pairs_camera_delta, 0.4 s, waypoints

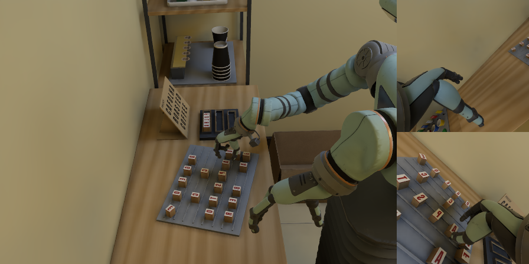R 86 76 1256, 5 79 61, -96 -13 25, 18, tips 12 18 104, 12 60 106, 6 36 62. L 140 142 635, 6 78 62, 100 -3 -6, 81, tips 13 10 103, 18 -89 104, 3 -89 105. Base. Camera 903, -6 -78 -62

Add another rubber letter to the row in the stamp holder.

R: position x=+1 y=+20 z=+18 grip=+1 thumb thumb_x=+0 thumb_y=-1 thumb_z=+0 index index_x=+0 index_y=+1 index_z=+0 middle middle_x=+0 middle_y=+0 middle_z=-1 | L: position x=+0 y=+0 z=+0 | base forward=+0 left=+0 turn_left=+0.0
